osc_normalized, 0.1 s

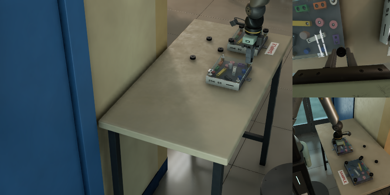R -34 -342 855, 0 -1 -100, -100 6 0, 24. Camera 1689 48 1849, -73 -38 -57, -44 90 -3

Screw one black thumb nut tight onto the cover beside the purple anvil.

[0.000, 0.000, 0.000, -0.002, 0.001, -0.344, 1.00]
